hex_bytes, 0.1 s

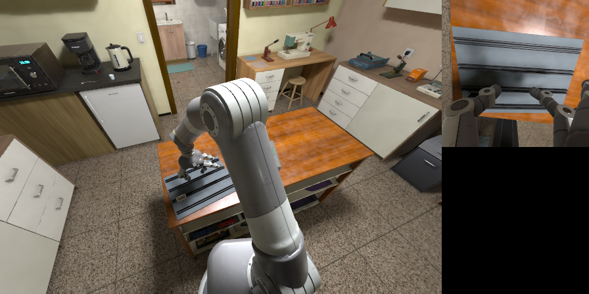R -134 728 489, 6 100 3, 86 -6 50, 57, tips 0 -41 176, 30 125 157, 0 39 178, -30 125 157. Camera 832, 0 73 68, 100 0 0

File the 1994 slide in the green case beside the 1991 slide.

77E6FB8027FB8038199FB800800800800800800800800800800800800
